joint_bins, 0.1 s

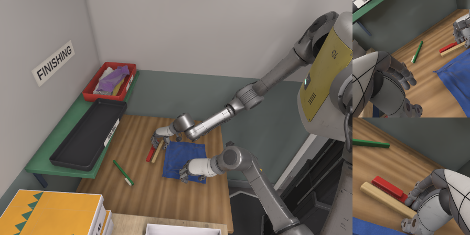R joints 27 5 -50 56 -11 -40 63, 656 -20 21, 6 8 -99, 99 8 7, 26, tips 15 30 134, 25 71 136, 6 72 135, -11 72 131. L joints -7 31 -47 125 -20 -74 69, 418 184 163, 8 -8 -99, -98 -19 -7, 39, tips 14 -23 135, 25 -78 136, 7 -78 135, -12 -79 131. Torso joints 938. Base. Camera 363 647 885, 22 -71 -66, -94 -33 4

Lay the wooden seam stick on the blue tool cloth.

127 128 128 129 128 128 128 57 128 130 128 128 126 128 128 127 128 128 127 128 128 128 128 128 128 128 128 96 128 128 128 128 128 128 128 128 128 128 128 128 128 128 128 128
